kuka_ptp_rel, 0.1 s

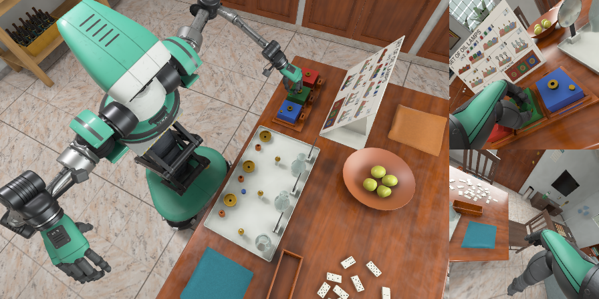R joints 106 82 -39 110 -99 115 -142, 397 -418 435, 0 0 -100, 94 -34 0, 96, tips 15 -12 123, 21 106 124, 4 106 125, -13 107 122, -28 104 102. L joints 80 115 -87 119 71 -33 29, 405 519 86, 6 1 -100, -97 -22 -6, 9, tips 16 -34 125, 24 -60 126, 6 -56 126, -10 -43 56, -22 -41 51. Torso joints 181. Base. Camera 755 -260 1092, -36 31 -88, 78 62 -10

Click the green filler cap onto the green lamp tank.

L: PTP_REL {A1 -0.11, A2 -0.06, A3 -0.28, A4 -0.02, A5 -0.39, A6 0.32, A7 0.29}
L: GRIP(0.0)
